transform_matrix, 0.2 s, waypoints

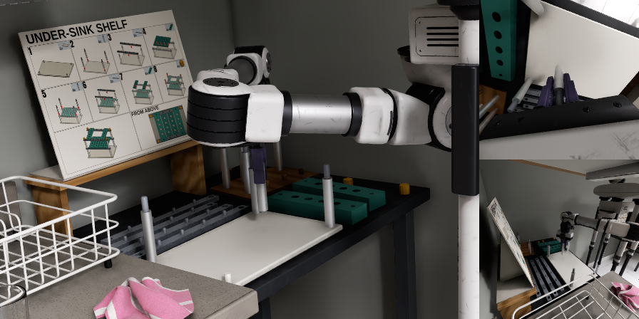R 639 -13 989, 1 -1 -100, -50 86 -1, 18. Base. Camera -320 1098 1406, 65 -72 -25, -75 -65 -9
matrix: -0.865 -0.502 0.008 0.639 -0.503 0.865 -0.007 -0.013 -0.003 -0.010 -1.000 0.989; gripper: 0.018
base: 0.000 0.000 0.000

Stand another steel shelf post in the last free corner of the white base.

matrix: -0.865 -0.502 0.002 0.613 -0.502 0.865 -0.005 0.039 0.001 -0.005 -1.000 0.985; gripper: 0.000
